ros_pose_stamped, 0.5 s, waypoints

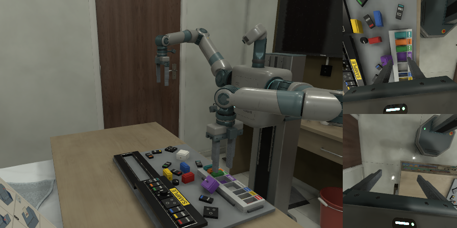R 383 -501 256, 0 0 -100, 0 100 0, 128. L 499 368 94, 0 -1 -100, -99 -12 1, 54. Base. Camera 1018 1086 545, -39 -88 -28, -92 40 1
right_pose: {position: {x: 0.3828, y: -0.5011, z: 0.2556}, orientation: {x: 0.000, y: -1.000, z: -0.001, w: 0.001}}
right_gripper: {position: 0.1280}
left_pose: {position: {x: 0.4987, y: 0.3678, z: 0.0935}, orientation: {x: 0.748, y: -0.664, z: 0.002, w: 0.006}}
left_gripper: {position: 0.0536}
base: {forward: 0.0000, left: 0.0000, turn_left: 0.000}

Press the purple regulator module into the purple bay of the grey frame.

right_pose: {position: {x: 0.3832, y: -0.5011, z: 0.2553}, orientation: {x: 0.000, y: -1.000, z: -0.001, w: 0.000}}
left_pose: {position: {x: 0.5758, y: 0.3815, z: 0.0910}, orientation: {x: 0.731, y: -0.637, z: -0.161, w: 0.187}}
base: {forward: 0.0000, left: 0.0001, turn_left: 0.000}
